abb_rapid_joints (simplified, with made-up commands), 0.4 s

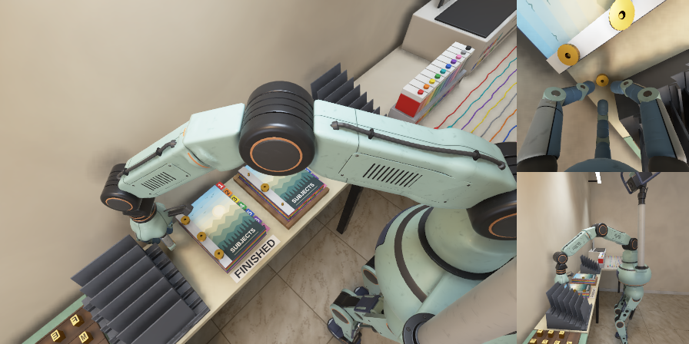R joints -41 62 60 -4 53 -78, 490 432 58, 0 1 -100, -50 86 0, 28, tips 0 -22 147, 19 11 147, -19 11 147. Torso joints 316. Base. Camera 59 434 803, 45 -35 -82, -68 -73 -6
MoveAbsJ [-40.7,62.4,60.5,-3.5,53.3,-77.7], v10, fine, tool0;
g_MoveTo 27.6;
Set_thumb [0.0,-22.2,146.9];
Set_index [18.7,10.7,146.5];
Set_middle [-18.7,10.7,146.5];
Set_torso [316.5];
Set_base [0.0,0.0,0.0];

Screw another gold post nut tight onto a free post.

MoveAbsJ [-40.6,63.4,60.1,-3.5,52.7,-77.7], v10, fine, tool0;
g_MoveTo 28.3;
Set_thumb [0.0,-22.4,146.9];
Set_index [19.0,10.8,146.8];
Set_middle [-19.5,10.7,146.8];
Set_base [0.1,0.0,0.0];
